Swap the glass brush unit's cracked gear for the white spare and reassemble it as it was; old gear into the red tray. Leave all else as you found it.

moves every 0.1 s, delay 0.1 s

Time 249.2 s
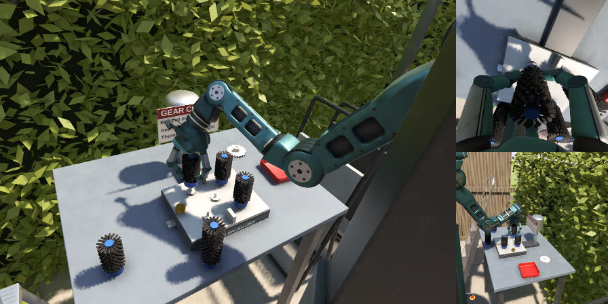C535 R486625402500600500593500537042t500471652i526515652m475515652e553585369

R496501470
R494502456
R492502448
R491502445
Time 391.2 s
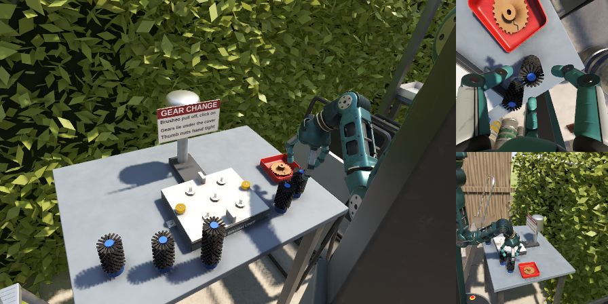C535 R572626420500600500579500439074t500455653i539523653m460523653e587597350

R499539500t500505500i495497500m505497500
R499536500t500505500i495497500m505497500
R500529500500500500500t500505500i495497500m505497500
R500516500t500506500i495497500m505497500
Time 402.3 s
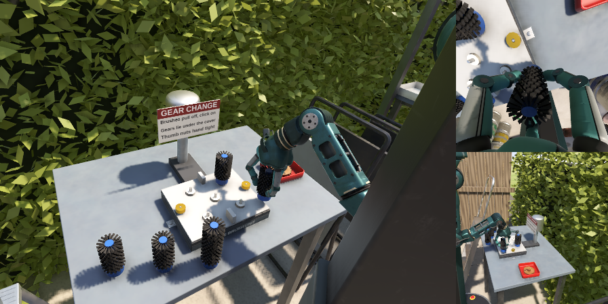C535 R537627396497600501594504466042t500471651i526515651m475515651e590597339

R460495489500497503500
R476504493
R492511497
R500512500500500501500
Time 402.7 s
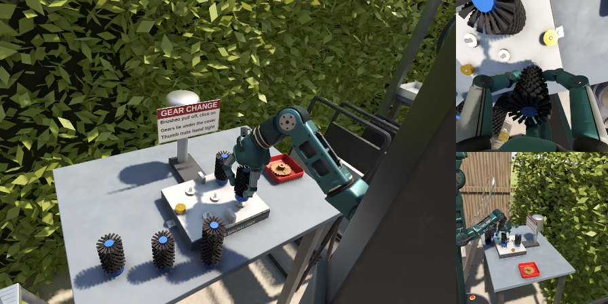C535 R523627393494600501595506469042t500471651i526515651m475515651e586597344

R501509500
R501505500
hold
hold
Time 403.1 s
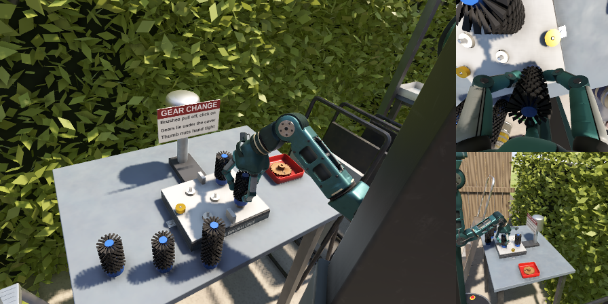C535 R523630393493600501595507469042t500471651i526515651m475515651e587597343

hold
R501506500
R501514500
R500518500
R501520500
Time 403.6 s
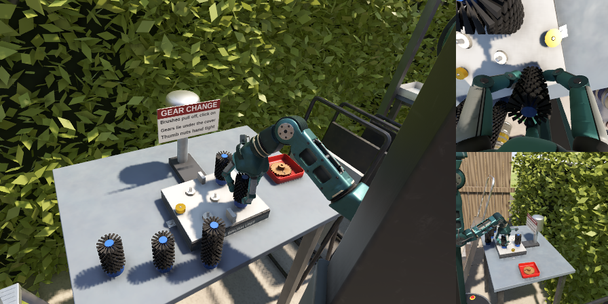C535 R523632393493600501595507469042t500471651i525515651m475515651e588597342

R501521500i463479476
R500519500
R500510500
R500502500
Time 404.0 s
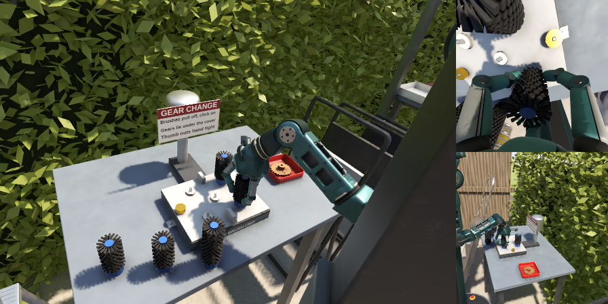C535 R523633393491600503595509469042t500471651i526515650m475514650e588597342

R500498500
R500497500
R500497500
hold
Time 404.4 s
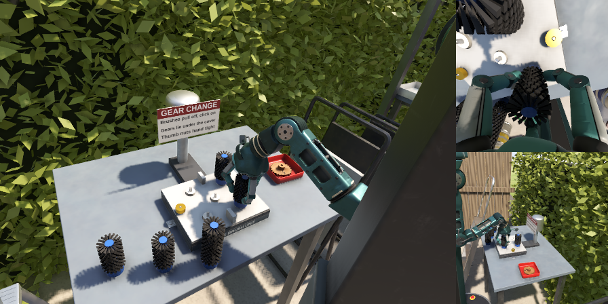C535 R523632393493600501595506469042t500471651i526515651m475514651e588597342

R500497500
hold
Rt500525489i470483483m530483482
R500498500t500509497i489494496m511494496
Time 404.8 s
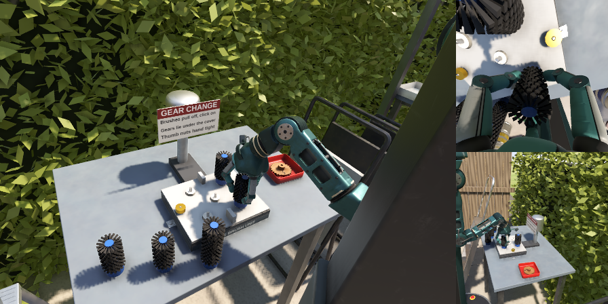C535 R523632393494600501595506469042t500471651i526515651m475515651e588597342

R500499500t500499500i500500501m500500501
Rt500499500i501500500m499500500
Rt500499500i501501500m499501500
Rt500499499i501501499m499501499
Rt500495500i504503500m495503500
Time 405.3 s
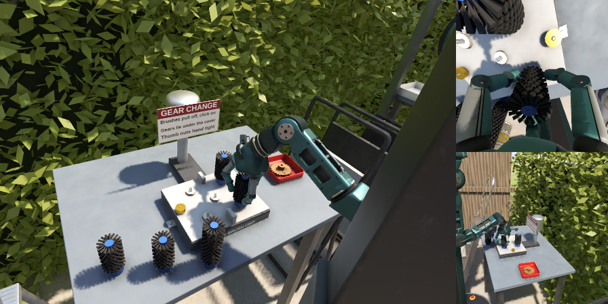C535 R523632393493600501595507469047t500468652i528516652m473516652e588597342

Rt500488500i511506500m488507500
R501500500t500488501i511506501
R501496500t500491501
R501490500m497502501
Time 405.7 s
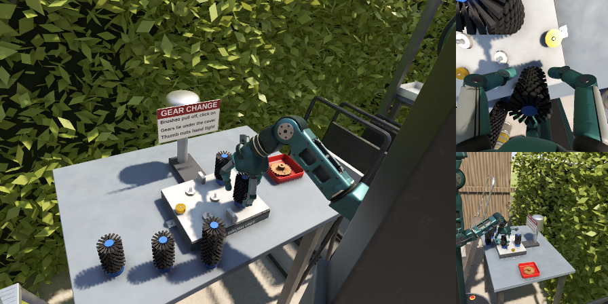C535 R523632393493600501595507469068t500458652i537521652m463521652e588597342

R500481500
R500472500
R499461500
R497455497500499500500
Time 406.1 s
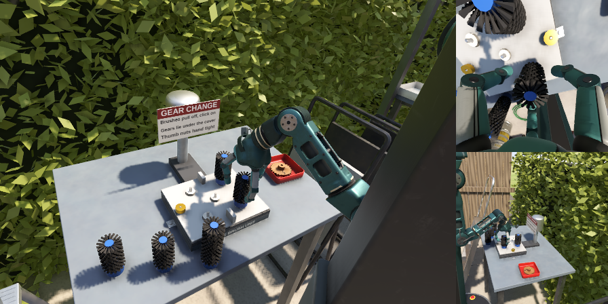C535 R523624393493600501595507469076t500454652i540523652m460523653e586597344

R487464487500495499500
R475478475500490499500
R466492467499487498500
R463501463499486498500
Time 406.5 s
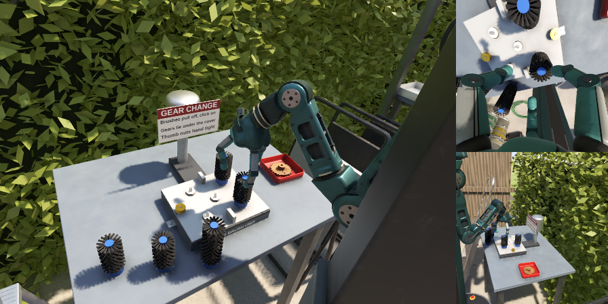C535 R518609388494600501597506476076t500454652i540523652m460523653e577596351

R462505462500486498500
R463505463500486499500
R463504463499486499500
R463505463499486499500
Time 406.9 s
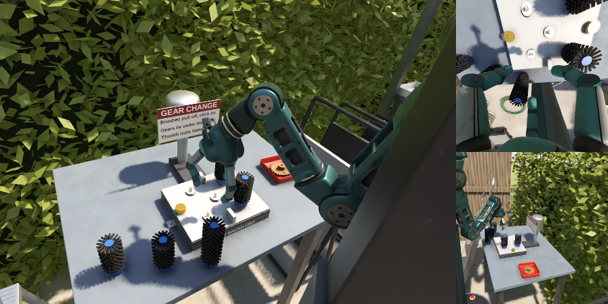C535 R502610372497600500600503496076t500454652i540523652m460523653e568595351

R463505463500486499500
R464506463500486499500
R465510464500487500500
R469516469500488500500
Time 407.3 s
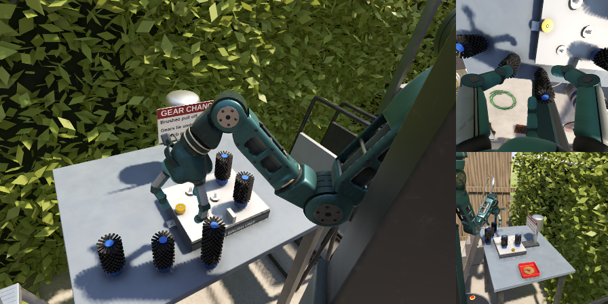C535 R486613356500600500599500517076t500454652i540523652m460523653e557591349

R480522480500492500500
R490524491
R498517498499499501500
hold
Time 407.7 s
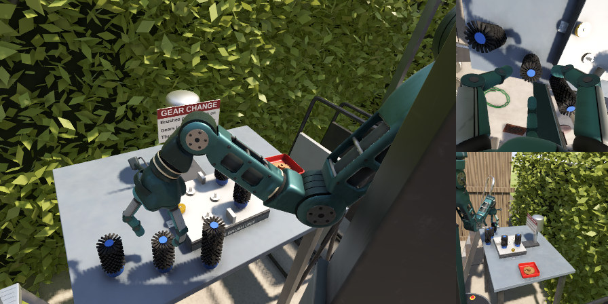C535 R476621347501600500596499529076t500454652i540523652m460523653e553590346

hold
hold
R499512500t500503500i498499500m503498500
R499526500t500505500i496498500m505497500
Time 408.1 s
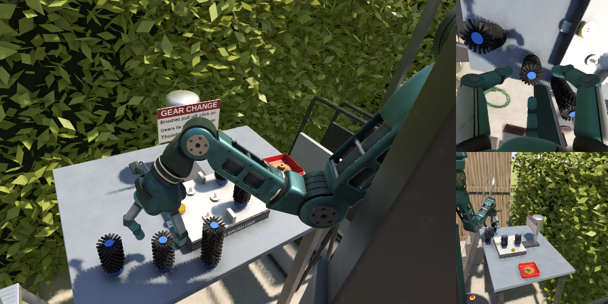C535 R476623347500600500596500529076t500454652i540523652m460523653e554590346

R501536500t500505500
R501539500t500505500i496497500m505497500
R501536500t500505500i496497500m505497500
R500529500t500505500i496497500m505497500
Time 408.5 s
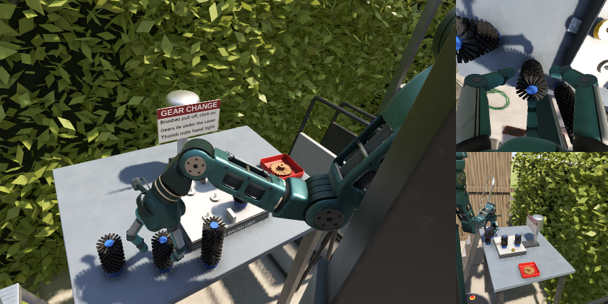C535 R476636347500600499596500529065t500459652i536521652m465520653e557591346

R500516500t500505500i496497500m505497500
Rt500505500i496497500m505497500
R501500500t500505500i496497500m505497500
Rt500505500i496497500m505497500
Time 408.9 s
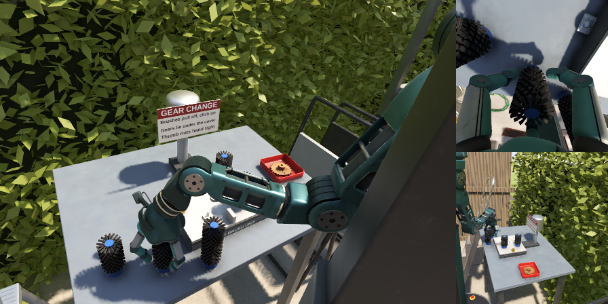C535 R476644347500600500596500529052t500466652i531518652m471517653e558592346

R500500500t500505500i496497500m505497500
Rt500499500i496497500m501500499
Rt500507498i491495497m510494496
R500498500t500521491i476486488m526485486
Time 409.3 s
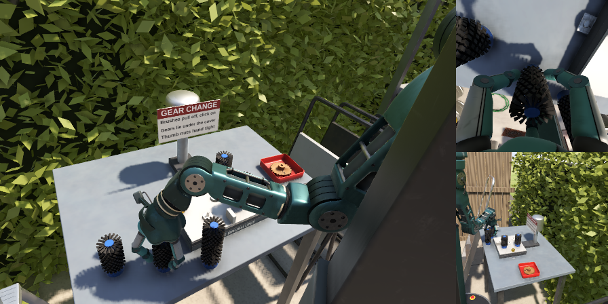C535 R476644347500600500596500529046t500468653i527516653m473515653e559592346

R500490500t500532484i464479476m538478474
R500483500t500534482i461477473m540477471
R500486500
R500494500m539477472
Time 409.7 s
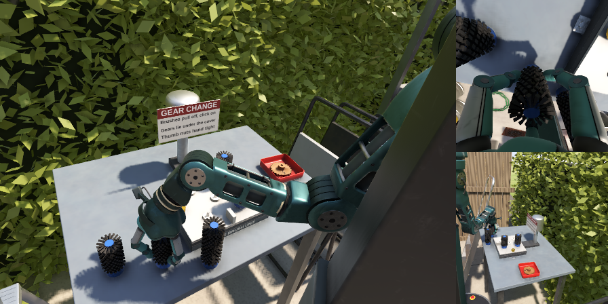C535 R476640347500600500596500529042t500471652i526515652m476514652e558592346

hold
hold
R501487503
R502475509
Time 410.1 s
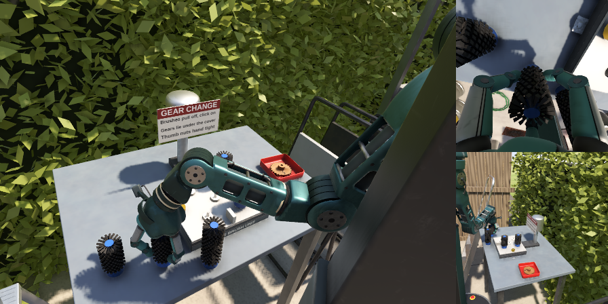C535 R476639347500600500596500529042t500471652i526515652m476514652e558592346

R504473525500499500500
R506479541500498500500
R507486551500498500500
R508491553500497500500
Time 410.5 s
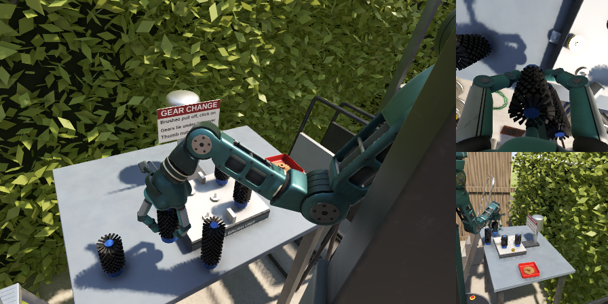C535 R478629360499600500595501531042t500471652i526515652m476514652e557591349

R509493553501497500500
R509493553501498500500
R509493553500498500500
R508494552500497500500
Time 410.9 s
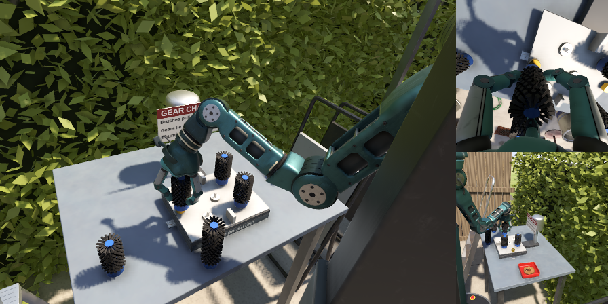C535 R482626382499600500594501534042t500471652i526515652m476514652e556589358

R507498547
R506503539500499500500
R504509522500499500500
R502512507
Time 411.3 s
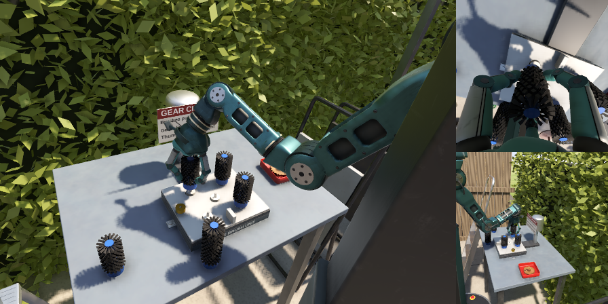C535 R486626401499600499593501537042t500471652i526515652m476514652e553586368

R500511499
R500508499
R500505499
hold
